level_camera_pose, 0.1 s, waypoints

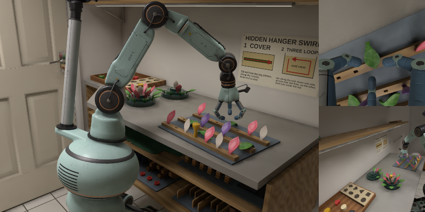R 320 441 1167, 15 99 6, -25 10 -96, 47, tips 0 -32 132, 28 16 132, -27 16 133. Base. Camera 499, 1 32 95, 100 -2 0
R580610542515599506475510404047t500500500i500500500m500500500 B500500500

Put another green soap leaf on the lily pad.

R581616542515599506473510404046
